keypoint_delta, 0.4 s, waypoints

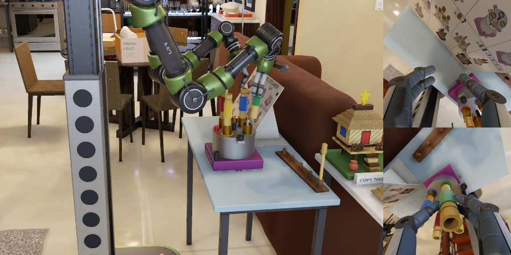R 256 435 1599, -15 98 11, -34 5 -94, 24, tips 0 -20 145, 12 21 146, -12 21 146. L 205 491 1946, 0 100 1, 76 1 -65, 45, tips 0 32 146, 12 -30 147, -12 -31 147. Base. Camera 1501, 0 34 94, 100 -1 0

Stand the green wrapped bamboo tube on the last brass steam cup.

R488513507491500489502499516t500516494i500487495m500487495 L500500500504500497497500503t500500500i500500500m500499500 B500500500
